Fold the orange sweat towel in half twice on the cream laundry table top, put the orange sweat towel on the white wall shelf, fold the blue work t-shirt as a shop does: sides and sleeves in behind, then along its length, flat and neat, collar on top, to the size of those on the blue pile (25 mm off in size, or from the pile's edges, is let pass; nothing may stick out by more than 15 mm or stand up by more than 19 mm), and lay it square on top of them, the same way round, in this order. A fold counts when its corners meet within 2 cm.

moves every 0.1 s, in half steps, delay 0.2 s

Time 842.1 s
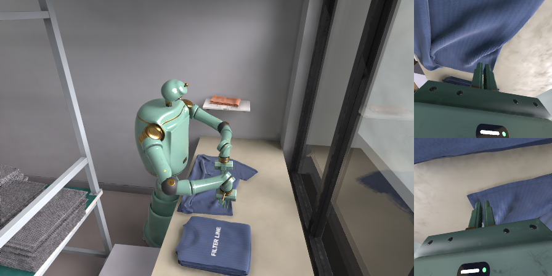C528 R530757516503599516402500518006e458698490 L527742555497597474600500490005e532690642

R510518511502536500504
R507516509502534500497
R507514509500528500500
R505512507500522500500
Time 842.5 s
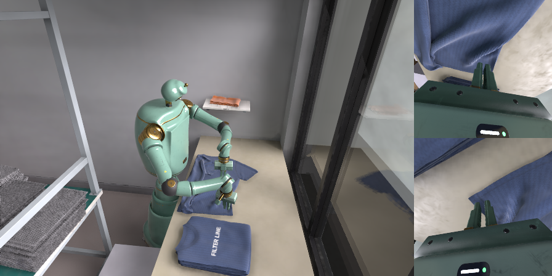C528 R532761518508599515410500544004e458701492 L527742555497597474600500490005e532690642

R503508506500514500500
R500504502500508500500
R500500500
hold
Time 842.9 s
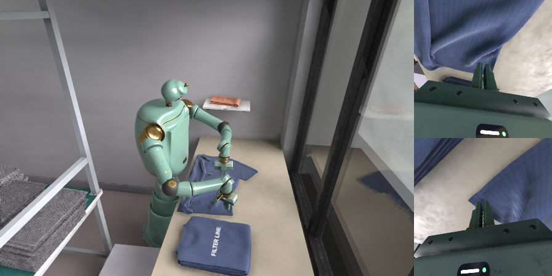C528 R533763519509599514416500554004e458702493 L527742555497597474600500490005e532690642

hold
R500502502
R500506502
R500510500
R500512500
R500516502
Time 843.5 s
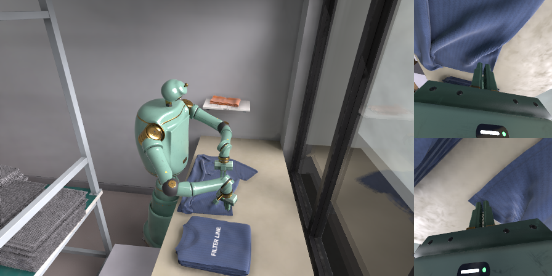C528 R533764519509599514416500554004e458702493 L527742555497597474600500490005e532690642

R501518504
R500516502
R500514500
R500510500
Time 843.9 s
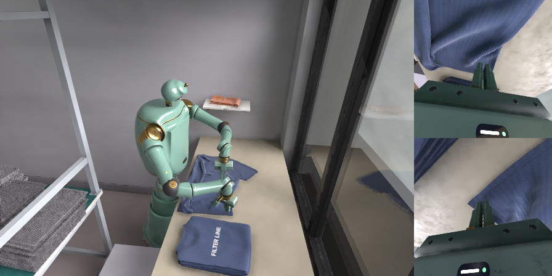C528 R533768519509599514416500554004e459704495 L527742555497597474600500490005e532690642

R500506502
R500502502
hold
R500500500500500498497
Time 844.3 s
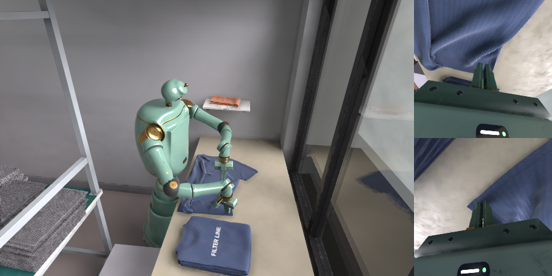C528 R533770519509599514416500554004e459705495 L527742555497597474600500490005e532690642

hold
R498498500500500500507
R498498500
hold
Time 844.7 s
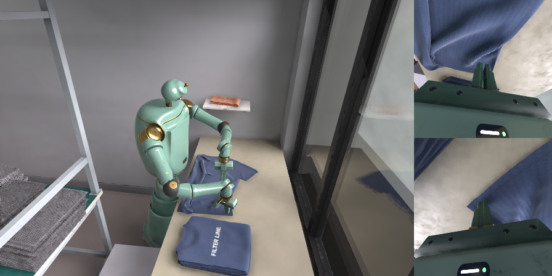C528 R534770519510598514416501554000e458705495 L527742555497597474600500490005e532690642

R500500500500500500497
hold
R500498500500500500505
hold
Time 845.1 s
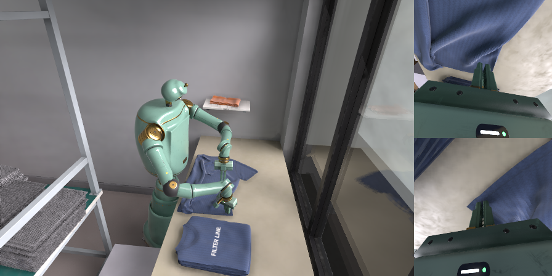C528 R534770519510598514416500554000e459705495 L527742555497597474600500490005e532690642

R498500500500500500497
hold
R498502502500500500507
R500502500
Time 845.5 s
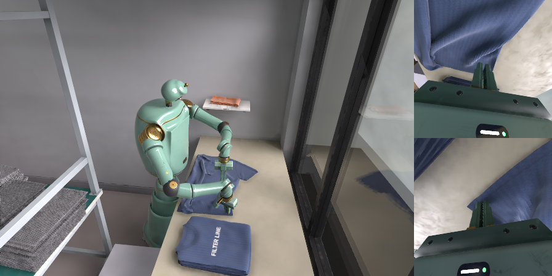C528 R533770519510598515416500554000e458705495 L527742555497597474600500490005e532690642

R500502500500500500497
R500502500
R498502502500500500507
R498502502
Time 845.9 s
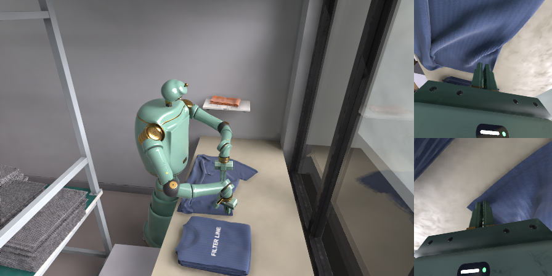C528 R534771519509598515416500554000e459705495 L527742555497597474600500490005e532690642

hold
R500500500500500500497
hold
R500498500500500500507
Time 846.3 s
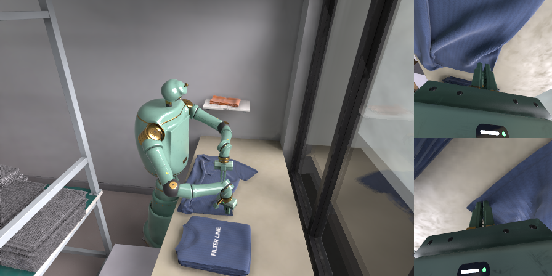C528 R533772519509598514416500554004e459705496 L527742555497597474600500490005e532690642

hold
R498500500500500500497
hold
R500498500500500500507
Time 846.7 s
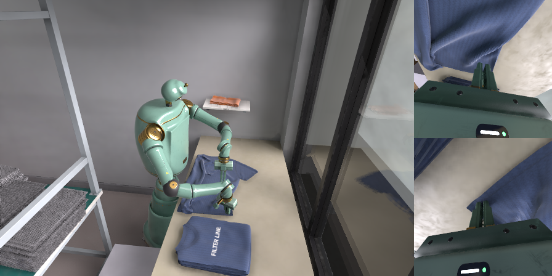C528 R533772519509598515416500554000e459705496 L527742555497597474600500490005e532690642

R500498500
hold
R500500502500500500497
R502500500
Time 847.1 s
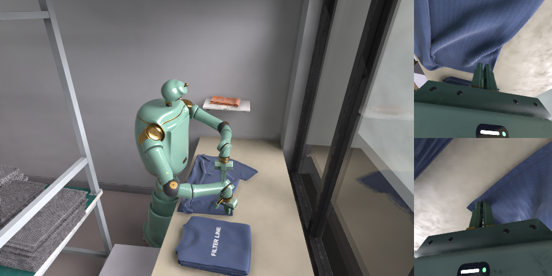C528 R534771519509598515416500554004e459705496 L527742555497597474600500490005e532690642

R506500499500500500507
R508502499
R510502499
R510502497500500498497
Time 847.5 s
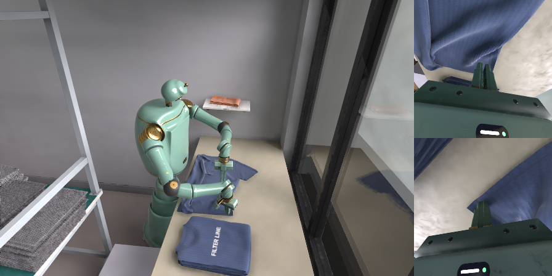C528 R534772519509598515416500554004e460705496 L527742555497597474600500490005e532690642

R510502497
R508502499500500500507
R510500499
R510500499
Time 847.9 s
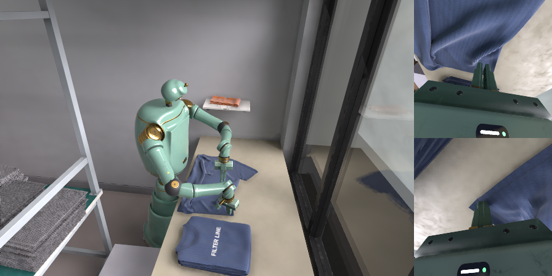C528 R536772518510598515416500554000e461705497 L527742555497597474600500490005e532690642

R510502499
R510502499
R508500499
R506500499
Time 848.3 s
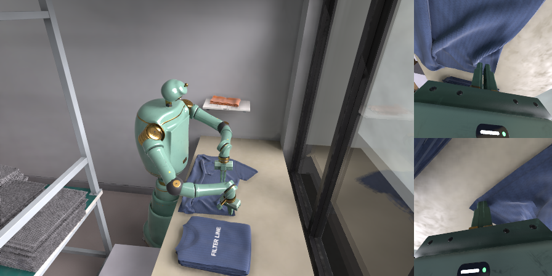C528 R539772518509598515416500554003e463705499 L527742555497597474600500490005e532690642

hold
hold
hold
hold
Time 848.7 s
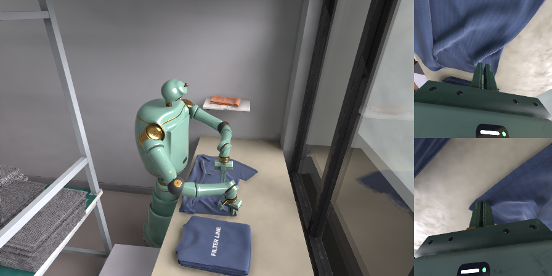C528 R540772518509598515416500554004e464705499 L527742555497597474600500490005e532690642

hold
L498500500
L489502496498500500500
L478504489496500501500
L467506483494500501500
L456510476490500501500
L449516469488500500500
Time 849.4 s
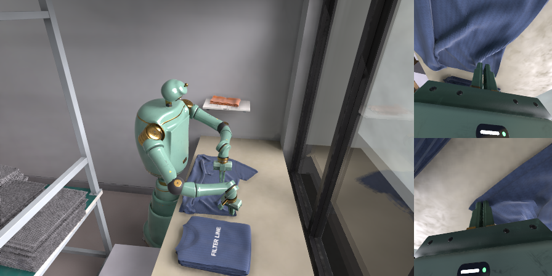C528 R540772518509598515416500554004e464705499 L524742554497596472600500490005e531692641

L446518463488500500504
L446520459488502502504
L450520459486500502493
L452524459486500502500
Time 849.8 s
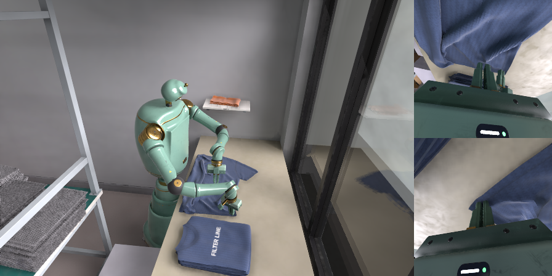C528 R540772518509598515416500554004e464705499 L513746547497593465600500490008e527697637

L455526458488500500500
L459528455490500499500
L461530451490500501500
L463534451488500502500
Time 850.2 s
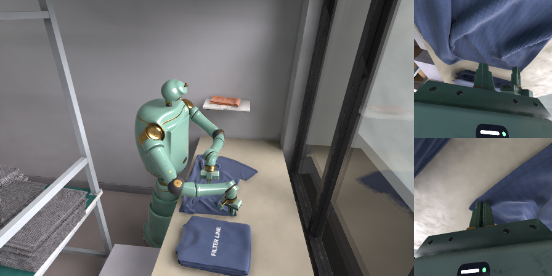C528 R540772518509598515416500554004e464705499 L503751537496590456599500490000e520703631

L466536450488500500500
L471532454490500499500
L476528461492500501500
L484524470494500501500
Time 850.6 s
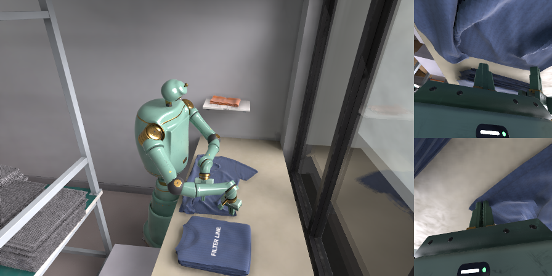C528 R540772518509598515416500554004e464705499 L495759526495586450599500490000e511708624

L491516479494500499500
L496508488
hold
hold
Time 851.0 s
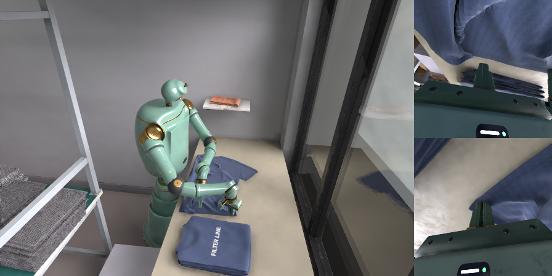C528 R540772518509598515416500554004e464705499 L492763520495584446599500490000e507709621

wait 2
L498500498
L495502497502502500500
L493504495502504500500
L493504493502504500500
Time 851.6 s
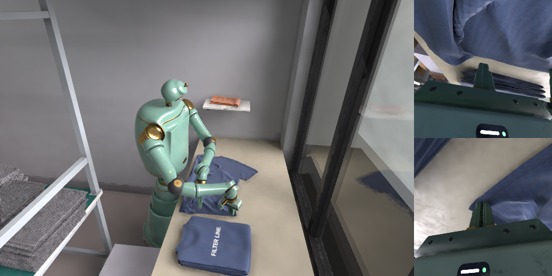C528 R540772518509598515416500554004e464705499 L491763520495584446599500490000e507709620

L491506491504504499500
L491508491504506499500
L491510493504506499500
L489510496504506499500
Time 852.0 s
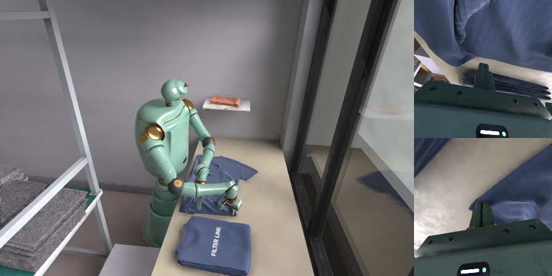C528 R540772518509598515416500554004e464705499 L490765518493585448599500486000e504708617

L490510497502506500500
L492510499502504500500
L492510501
L494510501
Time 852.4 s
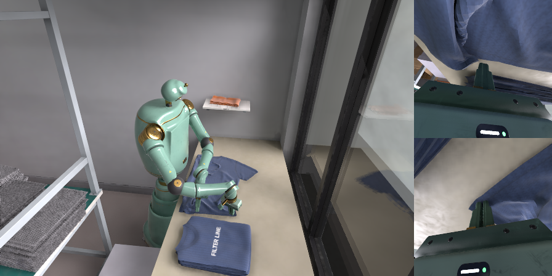C528 R540772518509598515416500554004e464705499 L488767517491586450598500482000e502708615

L496508501
L496506501
hold
hold
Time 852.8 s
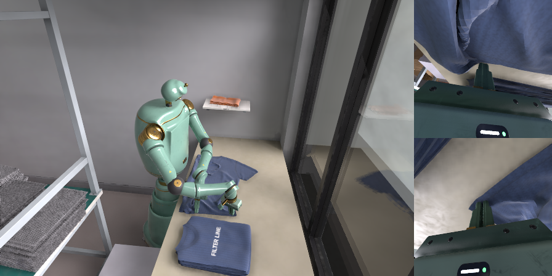C528 R540772518509598515416500554004e464705499 L487769517491587451598500481000e501709615

hold
L500502500
hold
L500504500
hold
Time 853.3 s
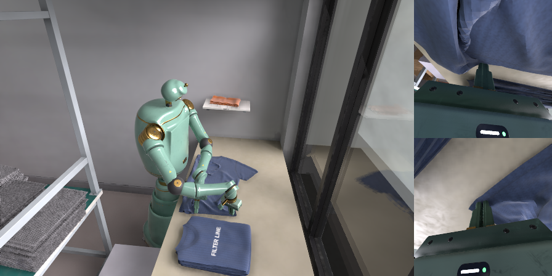C528 R540772518509598515416500554004e464705499 L486770517491587451598500482000e501709615

L500502500
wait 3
L500504500
L500506500
hold
R500502500500500500497
hold
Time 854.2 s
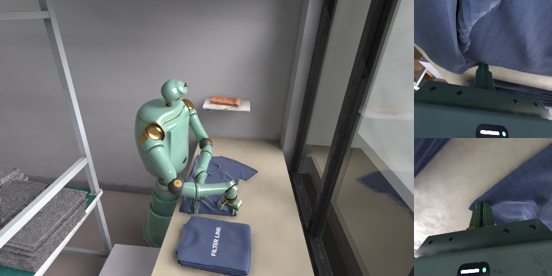C528 R540772518509598515416500554004e464705499 L486770517491587451598500481000e501709615

R500500500500500500505
L500508500
hold
L500506500
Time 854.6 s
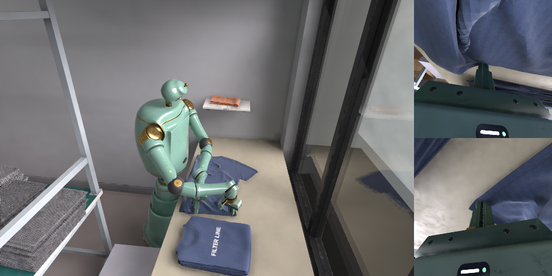C528 R540772518509598514416500554004e464705499 L486770517491586451598500481000e501709615

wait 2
R502502500
R506502497
R508500497
R508502499
R508502499
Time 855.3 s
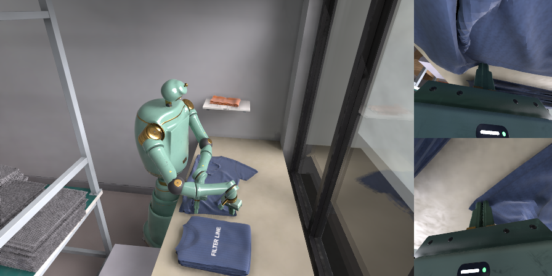C528 R540772518509598515416500554004e465705500 L486770517491587451598500481000e501709615

R510500499
R510502499
R508502497500500500497
R508502497
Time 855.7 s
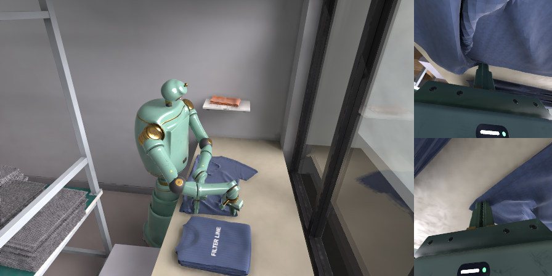C528 R542772517509598515416500554004e467704501 L486770517491587451598500481000e501709615

R508502499500500500507
R508502499
R510502499
R510502497
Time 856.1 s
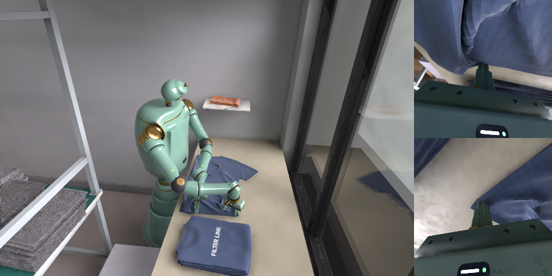C528 R544772517509599515416500554004e468704502 L486770517491587451598500481000e501709615

R510500497
hold
R504502499500500498497
hold
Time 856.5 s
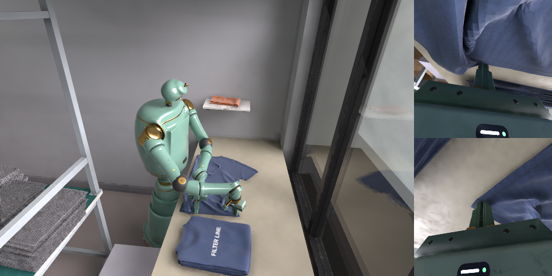C528 R545772517509599515416500554004e470703503 L486770517491587451598500481000e501709615

hold
R500502500500500500507
hold
hold
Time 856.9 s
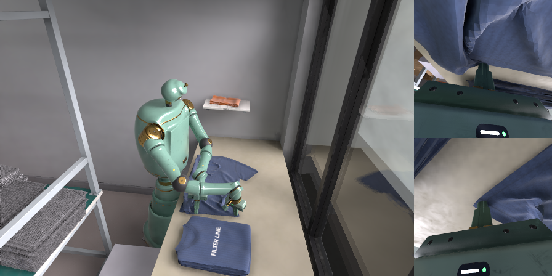C528 R546772517510598514416500554000e470704503 L486770517491587451598500481000e501709615

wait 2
R499502496
R501502494
R503502492
R503502492
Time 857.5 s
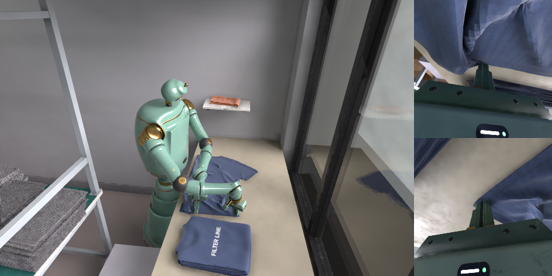C528 R546772516510598514416500554004e470703503 L486770517491587451598500481000e501709615

R503502490500500500497
R503502490
R503502490500500500507
R501502490
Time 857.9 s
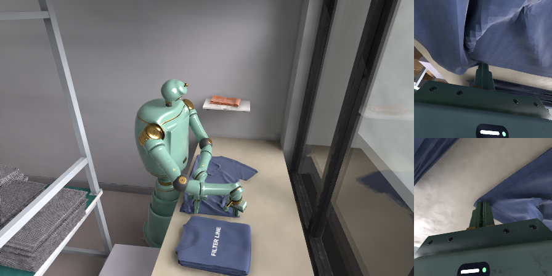C528 R546772514510598515416500554000e470703503 L486770517491587451598500481000e501709615

R501502490
R503502490
R503502490
R503502490
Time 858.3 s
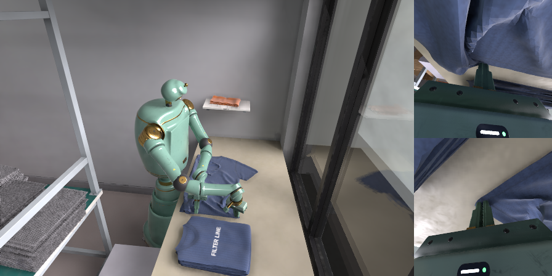C528 R547772513510598515416500554004e471703503 L486770517491587451598500481000e501709615

R502502488
R503502490
hold
R501502496
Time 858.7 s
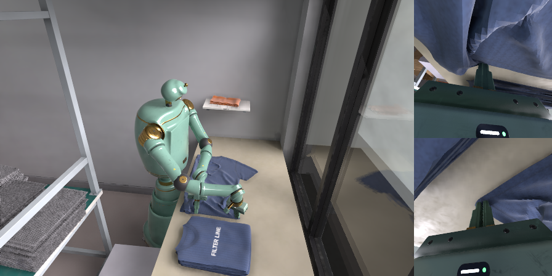C528 R547772511509598515416500554004e471702504 L486770517491587451598500481000e501709615

hold
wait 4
R500494498
R500486498
R500478502500500500497
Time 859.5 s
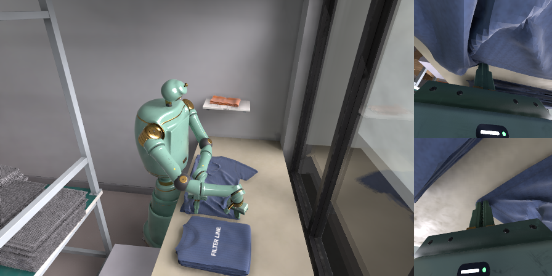C528 R547771511509598515416500554004e471702503 L486770517491587451598500481000e501709615

R499472508500500500503
R497474519
R494478527
R489482536
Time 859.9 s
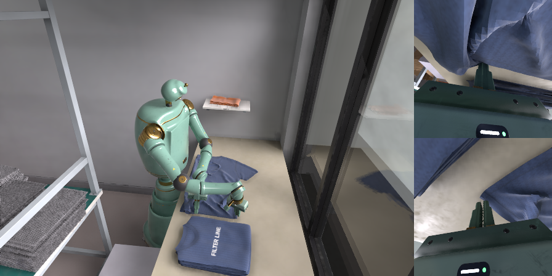C528 R547766513510598514416500554004e470701501 L486770517491587451598500481000e501709615

R484486545
R485492549
R489496548
R491498548
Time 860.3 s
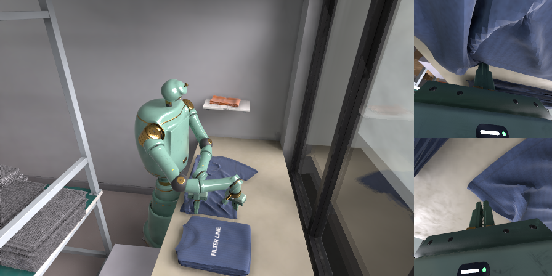C528 R544763523510599514416501554004e468702500 L486770517491587451598500481000e501709615

R493502550
R493506550
R493508548
R495510537
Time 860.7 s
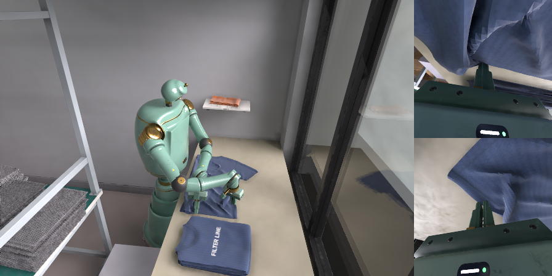C528 R543763532510598514416500554004e469703502 L486770517491587451598500481000e501709615

R496514529
R497522521
R500528512
R499526504
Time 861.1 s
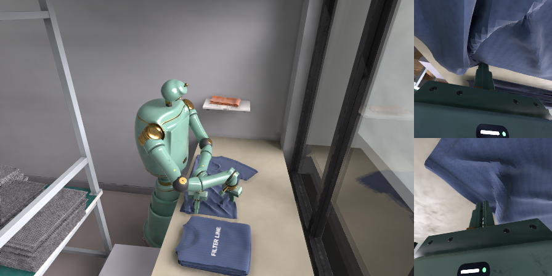C528 R542767539510598514416500554004e470706505 L486770517491587451598500481000e501709615

R498520502
R500512500
hold
R500500500500500500497
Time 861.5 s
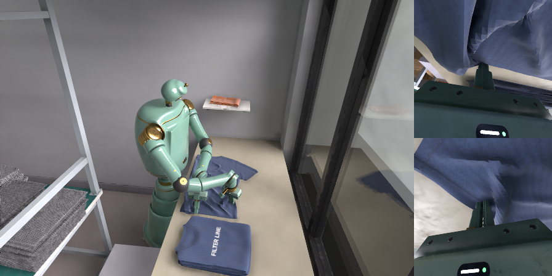C528 R542771540510598514416500554004e469708507 L486770517491587451598500481000e501709615

hold
hold
R500498500500500500509
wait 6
R500502498
hold
R500500500
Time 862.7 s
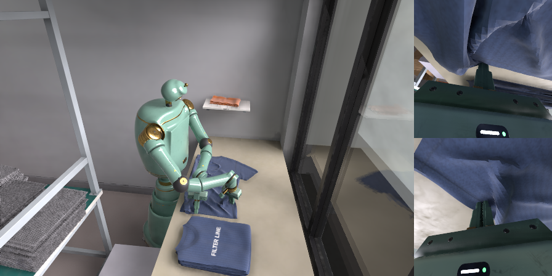C528 R542771540510598514416500554003e469707507 L486770517491587451598500481000e501709615

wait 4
R500502500
hold
R500502500
R500502500
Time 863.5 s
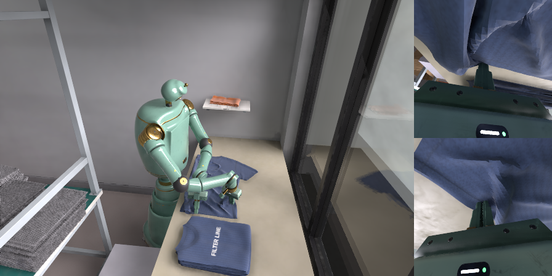C528 R542772540510598514416500554003e470708507 L486770517491587451598500481000e501709615

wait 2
R502502500
R506502501
R510502501
R510502501
R510500503
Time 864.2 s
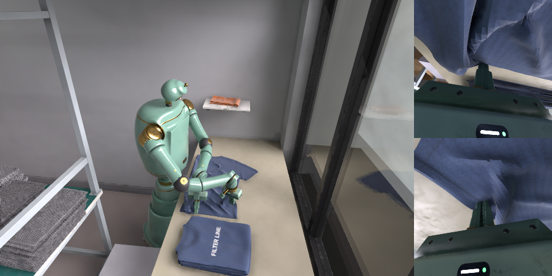C528 R543772540509599514416500554003e471707508 L486770517491587451598500481000e501709615

R510500503
R512502502
R510502503
R510500503
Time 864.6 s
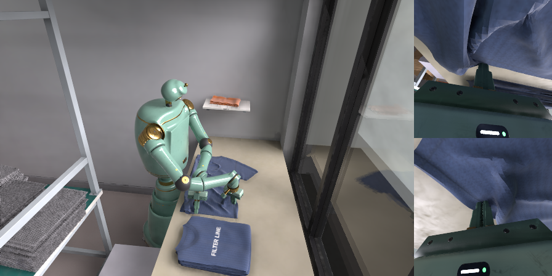C528 R546772540509599514416500554003e472707509 L486770517491587451598500481000e501709615

R510500503
R512502502
R512502500
R510500501
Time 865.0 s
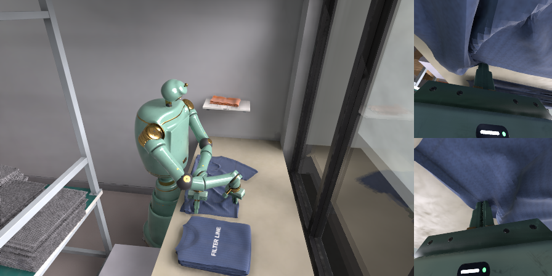C528 R548772541509599514416500554003e474707511 L486770517491587451598500481000e501709615

R510500503
R508502503
hold
hold
